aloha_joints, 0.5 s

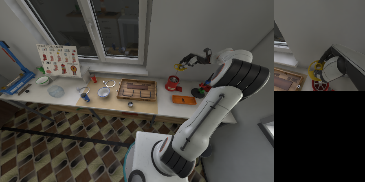R joints 31 34 78 38 71 -63, 735 -154 1085, 3 62 -78, 100 -3 1, 11, tips 24 50 176, 21 102 178, 9 64 91, -14 60 81, -31 58 73. Torso joints 529. Base. Camera 17 164 1589, 61 7 -79, 11 -99 0
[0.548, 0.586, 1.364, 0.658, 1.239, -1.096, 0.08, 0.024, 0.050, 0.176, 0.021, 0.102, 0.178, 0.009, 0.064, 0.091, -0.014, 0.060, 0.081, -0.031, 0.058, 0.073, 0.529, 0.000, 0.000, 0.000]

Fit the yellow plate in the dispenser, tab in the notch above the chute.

[0.547, 0.621, 1.409, 0.717, 1.190, -1.161, 0.00, 0.024, 0.056, 0.175, 0.022, 0.096, 0.177, 0.009, 0.064, 0.090, -0.015, 0.061, 0.081, -0.031, 0.058, 0.073, 0.529, 0.000, 0.000, 0.000]
